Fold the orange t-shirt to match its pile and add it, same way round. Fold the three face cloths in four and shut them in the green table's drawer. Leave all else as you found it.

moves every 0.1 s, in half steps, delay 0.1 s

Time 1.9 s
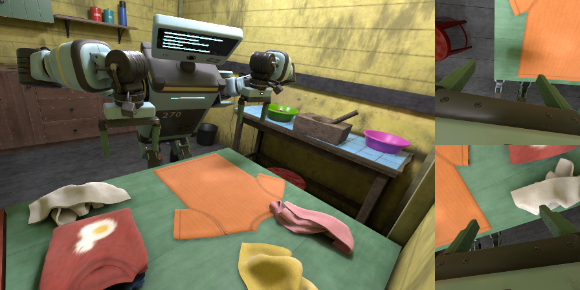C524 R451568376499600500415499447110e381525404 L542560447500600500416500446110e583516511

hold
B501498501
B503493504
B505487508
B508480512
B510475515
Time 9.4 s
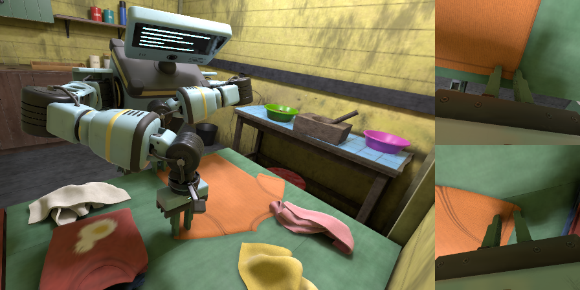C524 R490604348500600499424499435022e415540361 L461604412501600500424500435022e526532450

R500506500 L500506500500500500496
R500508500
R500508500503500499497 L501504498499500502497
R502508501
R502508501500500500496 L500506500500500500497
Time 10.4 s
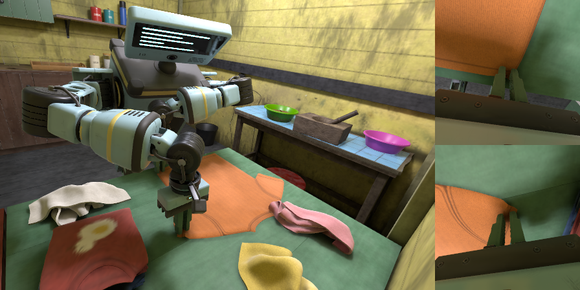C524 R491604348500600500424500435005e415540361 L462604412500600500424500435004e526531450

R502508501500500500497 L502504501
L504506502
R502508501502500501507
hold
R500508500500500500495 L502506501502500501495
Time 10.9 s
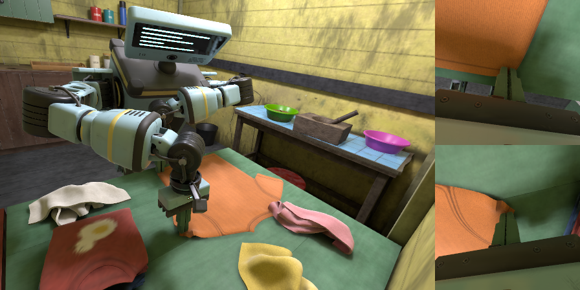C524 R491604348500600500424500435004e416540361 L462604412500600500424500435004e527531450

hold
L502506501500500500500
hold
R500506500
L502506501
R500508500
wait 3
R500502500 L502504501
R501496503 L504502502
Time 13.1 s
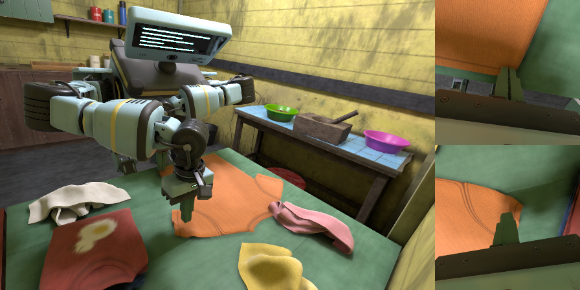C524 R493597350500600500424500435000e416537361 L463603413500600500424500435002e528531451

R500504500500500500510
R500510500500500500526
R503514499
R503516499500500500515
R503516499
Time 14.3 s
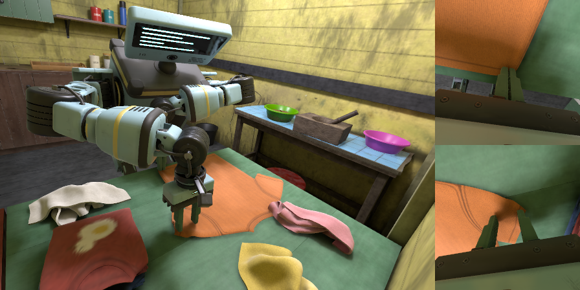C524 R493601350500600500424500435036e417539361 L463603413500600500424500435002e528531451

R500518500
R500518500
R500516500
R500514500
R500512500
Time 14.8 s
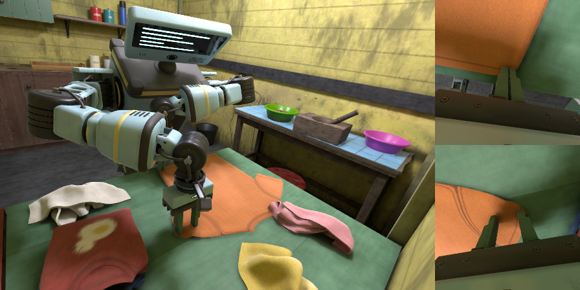C524 R493604350500600499424500435036e417541361 L463603413500600500424500435002e528531451

hold
R500510500
R500508500
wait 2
R500508500500500500495
R502508501
R503506504503498499496
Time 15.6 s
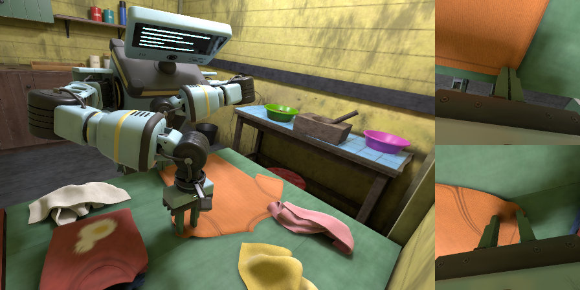C524 R493604350500600499424499435031e418541361 L463603413500600500424500435002e528531451

R503508504
R504508502500500500496
R503508504
R503508504500500500495
R503508504
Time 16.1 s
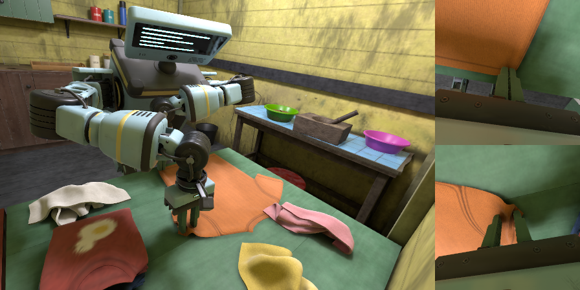C524 R494604350500600499424499435019e418541362 L463603413500600500424500435002e528531451

R504508502503500499496
R503508504
R503508504500500500496
R504508505
R504506505500500500497
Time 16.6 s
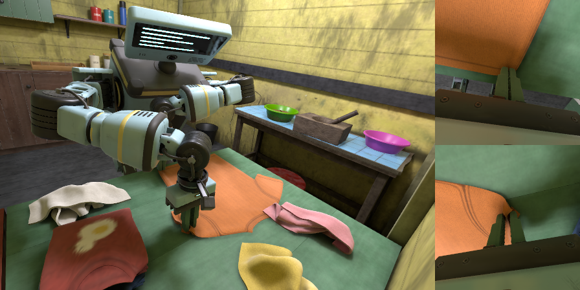C524 R495604351500600499424499435011e419541362 L463603413500600500424500435002e528531451

hold
R504508502503500499497
R504508505
R503508504500500500500
R504508505
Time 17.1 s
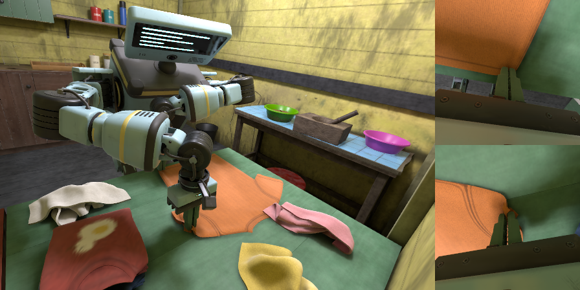C524 R496604351500600500424500435004e420541362 L463603413500600500424500435002e528531451

hold
hold
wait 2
R501500503 L500498500499500502500
R501492503 L500496500
R503482504499500502500 L502494501496500503500
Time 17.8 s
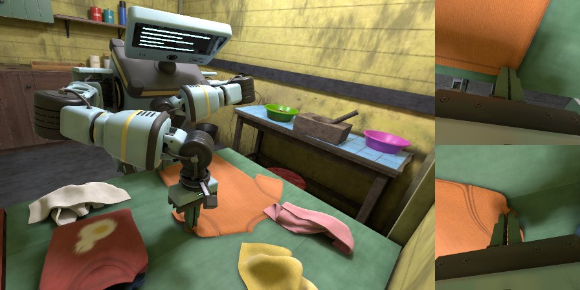C524 R496604352500600500424500435004e420541362 L463602413500600500424499435002e528531451

R504470505 L502492501495500506500
R510464507499500502500 L502492501494500508500
R512464508498500504500 L502492501494500508500
R513466514 L504490502495500506500
R517468515498498504500 L503490504495500506500
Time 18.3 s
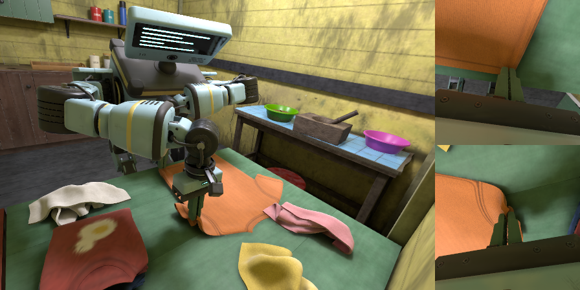C524 R498596353498600499424498435004e422538363 L463600413494600495425493435002e532530454

R520470517496498503500e527474514 L504490505494500508500
R523472521496500503500e526476515 L506490505494500508500
R525474522498500504500 L510490507494500508500
R527480523498500504500 L512492508495500506500
R528484525 L511494510494500508500
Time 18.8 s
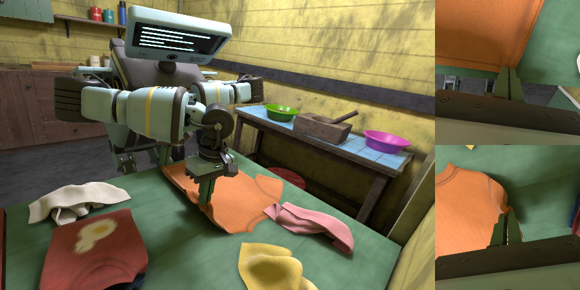C524 R504588359495600496424494435004e431532368 L465597415487599489425483436002e539530459

R528488525496500503500 L511494510494500508500
R529492526 L512496511494500508500
R531496527498500504500 L512498511494500508500
R531500527498500504500 L512498511493500505500e525500522
R531500527 L512500511495500506500e520498522
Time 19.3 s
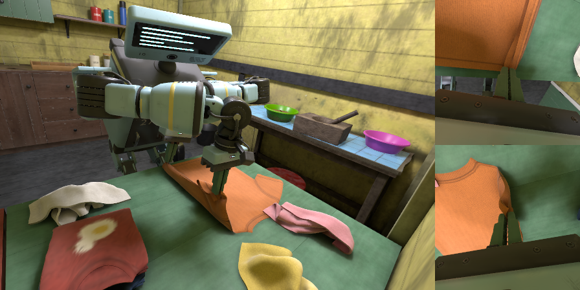C524 R512585365492600494424490435004e439531372 L468596418480597483427474437002e546531464

R530500524497498501500 L513502509494500508500
R530504524496498503500 L513502509494500508500
R531508527496500503500 L511502510494500508500
R529516526498500504500 L511506510495500506500
R527520523498500504500 L509508509495500506500
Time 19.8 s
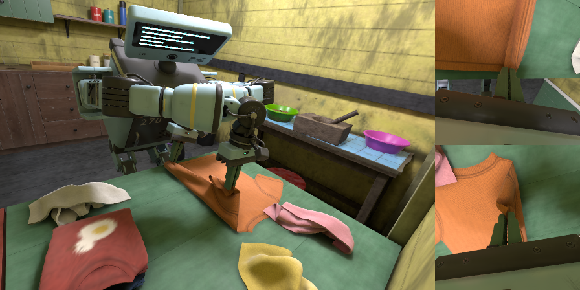C524 R520586373490599492425487435004e448532379 L472596420474594478429466439002e552533470

R525522522496500503500 L510508507494500508500
R525526522496500503500e530510529 L508510506494500508500
R524530519496500503500e528510530 L508510506492500507500
R519534516496500503500 L506512505494500508500
R514536512 L505512503494500508500
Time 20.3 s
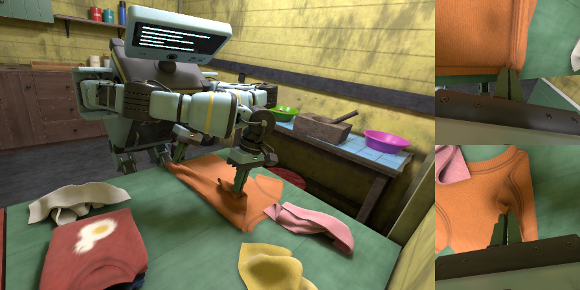C524 R527593379487599489425483436004e457535387 L474599423468591472431458441002e557537476

R510534507499500502500 L504510502495500506500
R506530505496500503500 L502508501495500504500
R504524505 L500508500495500504500
R501518503499500502500 L500506500
R500510500 L500504500499500502500
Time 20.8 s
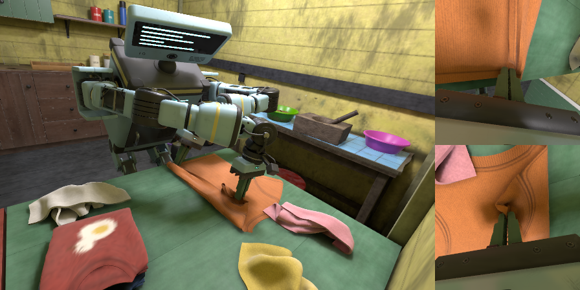C524 R530602381485598487426480436004e461541391 L475602423463587468434450443002e561542480

hold
hold
hold
L503500504
R501500498 L506502505
L508502506
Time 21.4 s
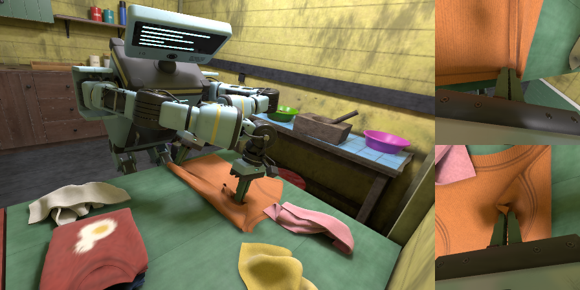C524 R530602381485598487426480436004e461541391 L475602423462587468434450443002e561542480

R500500500 L507504508
R500500500 L505504507
L506502505
hold
hold
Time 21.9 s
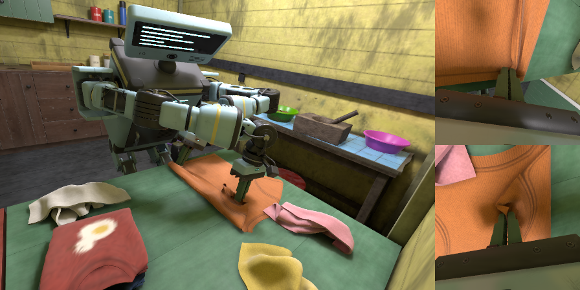C524 R530602381485598487426480436004e461541391 L477603425462587467434450443002e563543483

hold
R502500501500500500510 L500500500500500500510
R504498502500500500521 L502498501500500500516
R504496505 L503496504
R504496505500500500516 L504498505500500500513
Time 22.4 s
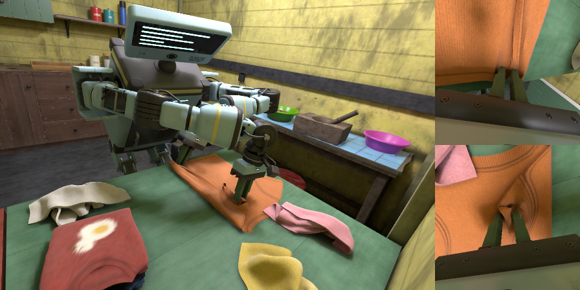C524 R530602381485598487426480436025e462541392 L477602425462587467434450444017e563542483

R504496505 L504496505
R506496505500500500511 L504500505501500498507
R505496503 L503500504
R504498502 L503500504
hold
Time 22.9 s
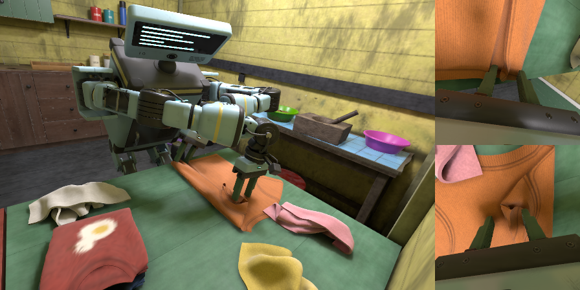C524 R531601382484598487426480436050e463541394 L478601426462587467434450444036e563541484

hold
hold
hold
R498500499501500498500 L500496500
R495498497504500497500 L500488500
R491498495505500494500 L502480501
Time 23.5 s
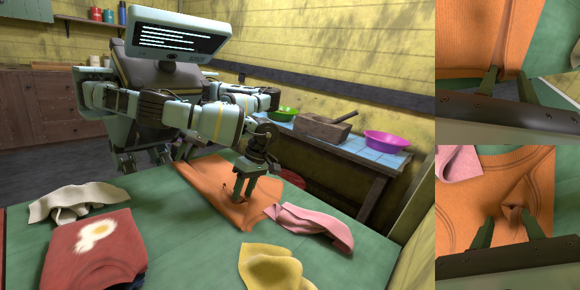C524 R531601382485598488426481436050e463541393 L478600427462587467434450444036e563541484

R489500495507500490500 L504474502e503476508
R489500495510500489500 L504470502
R490500497510500489500 L507472504504500497500
R492500498510500489500 L512476508507500495500
R491500500511500488500 L514478512509500491500
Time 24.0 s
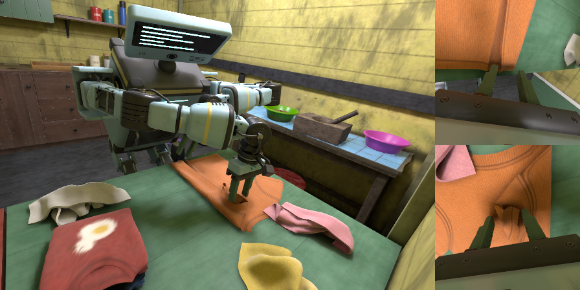C524 R529601381494600495424492435050e456541385 L480593427464588469434452443036e564536486

R493500501511500488500e468498470 L518480514510500489500
R495500502511500488500 L522482518511500488500
R496500503510500489500 L528484521511500488500
R495500504510500489500 L529484522510500489500
R497504505509500491500 L529486522510500489500
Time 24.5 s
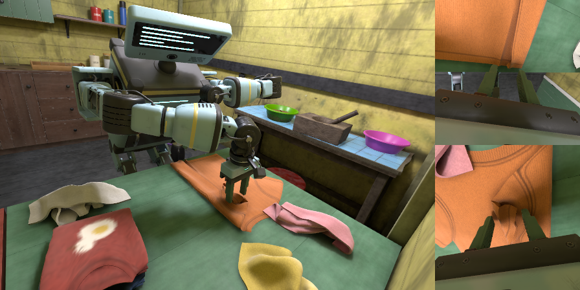C524 R527601382507600506425509435050e446541376 L486587433474594478429466438036e563528489

R499506506506500492500 L528486521510500489500e498476513
R504506509 L528488519510500489500e500478513
R508506511 L528488516507500490500e500482513
R513504514 L528488516507500490500
R515502514 L528488516509500491500
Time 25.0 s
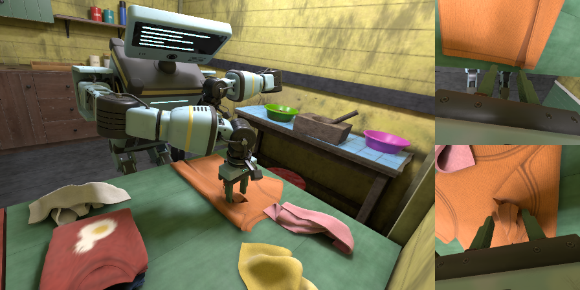C524 R528602384510599509425513435050e445543375 L493584437482597485427477436036e564524492

R518502514 L528488516508500493500
R518500514 L528488516506502492500
R519500516 L529488517507500490500
R521500515 L530488515507500490500
R521500515 L529490515506500492500
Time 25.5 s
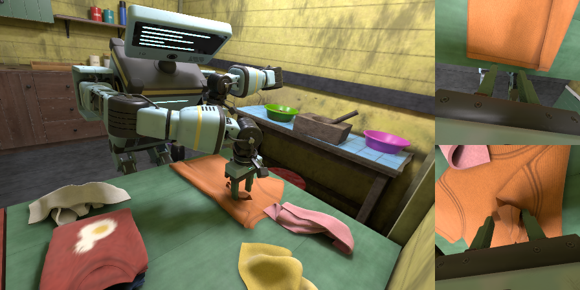C524 R534602388510599509425513435050e451544380 L502580442491599492425488435036e565520497

R521500515 L529490514508500493500
R521502515 L531490514508500493500
R520502514 L531492514506500492500e499488515
R516500513 L530494515506500492500
R514498512 L529494514505500494500
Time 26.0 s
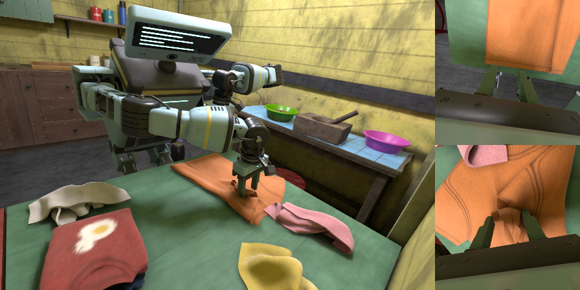C524 R539602392510599509425513435050e455544384 L510578446497600498424497435036e565519501

R513500509 L529494513
R513500509 L530494511501500498500
R510496507 L533494510
R506490505 L533494510
R506482505e505484507 L534494508
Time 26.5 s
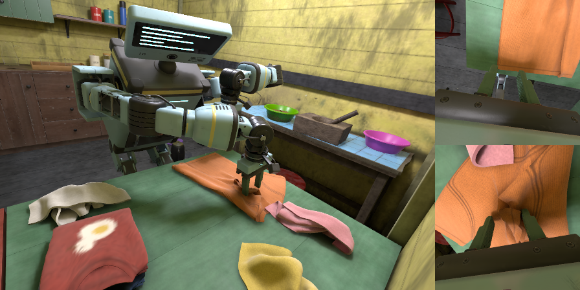C524 R542602394510599509425513435050e459545388 L518576449500600500424500435036e567519507

R506478505 L533494506
R505476503 L531496505
R504478502 L527498505
R501484503 L521498504
R499490502 L514498503
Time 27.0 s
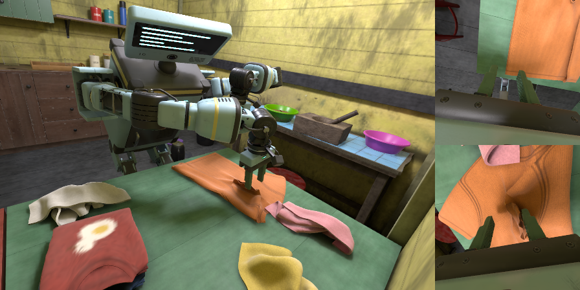C524 R543595395510599509425513435050e460541390 L527575451499600500424500435036e569522515

R500494500
hold
hold
hold
hold
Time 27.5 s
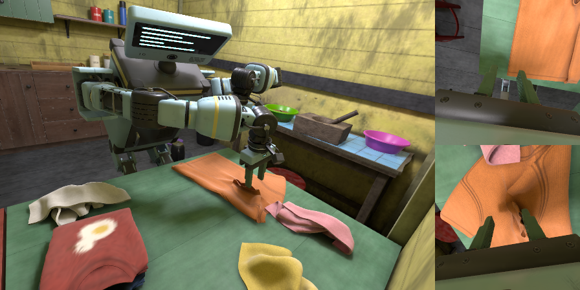C524 R543595395510599509425513435050e460540390 L528575451500600500424500435036e569522516

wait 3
R496496494500500500497
R493492487500500500490
R486490479
R481490472500500500488
R474494467498500504500
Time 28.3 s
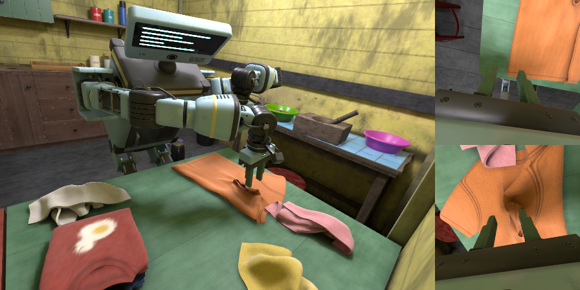C524 R541593393510599508425513435040e458540388 L528575451500600500424500435036e569522516

R469500464494500508488
R465506462493500510500
R464508464493500510492e483488485
R471512469493500510500e491494491
R479514476494500508500e494498495
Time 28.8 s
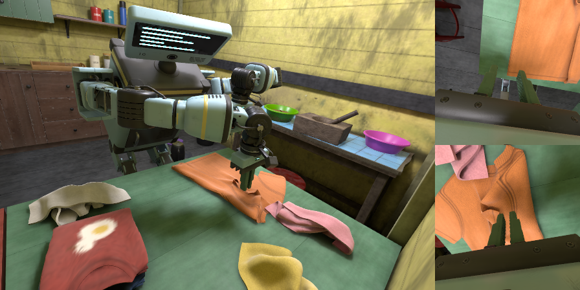C524 R532594382503600503424504435007e453538382 L528575451500600500424500435036e569522516

R486524484e495508493
R490530488497500501500
R493530492
R497522496500500500503
R499512497500500500503
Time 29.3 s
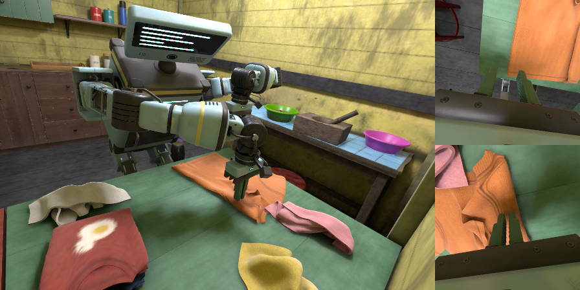C524 R529601379500600500424500435007e451541380 L528575451500600500424500435036e569522516

R500504500
hold
hold
hold
R500500500500500500503
R500500500500500500503
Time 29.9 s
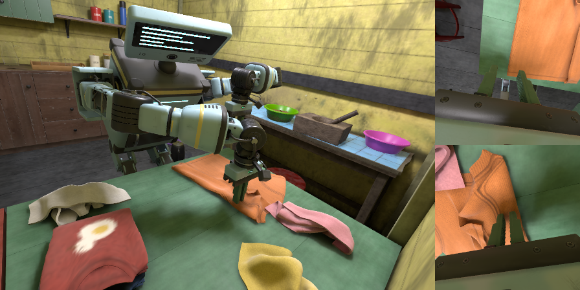C524 R529602379500600500424500435009e451541380 L528575451500600500424500435036e569522516

R500500500500500500495
hold
hold
R500502500
R500506500
R500508500
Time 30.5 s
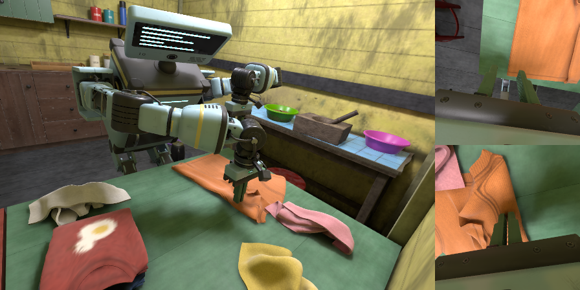C524 R529602379500600500424500435004e451541380 L528575451500600500424500435036e569522516

R500508500
R500508500500500500497
R500506500
R500504500500500500505
hold
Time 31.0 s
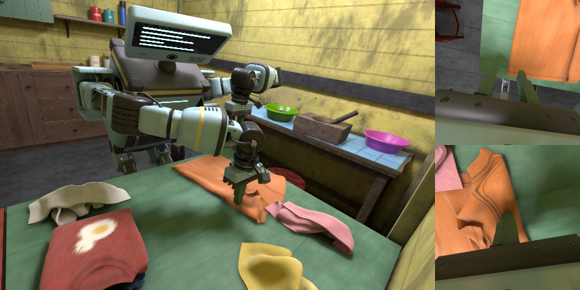C524 R529603379500600500424500435000e452542380 L528575451500600500424500435036e569522516

hold
R500504500
hold
R500502500
R496502498
R494502495
R488502492
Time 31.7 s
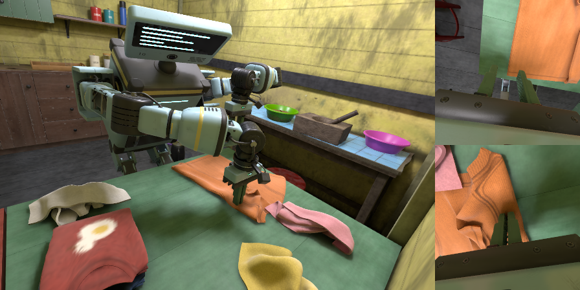C524 R529604378500600500424500435004e451542380 L528575451500600500424500435036e569522516

R487502491
R489502490
R489502490
R488502492
R487502491
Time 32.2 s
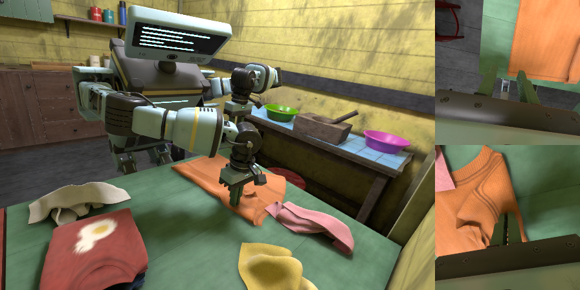C524 R526604376501600500424501435004e449542378 L528575451500600500424500435036e569522516

R487502491
R487502491
R489502490
R488502489
R487504491
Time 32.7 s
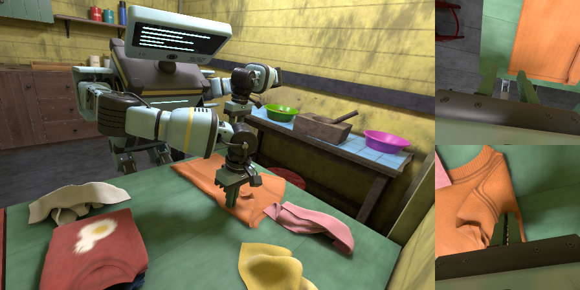C524 R522604374501600500424501435004e445542375 L528575451500600500424500435036e569522516

R488502492
R489502490
R488502489
R490502493
R495502497
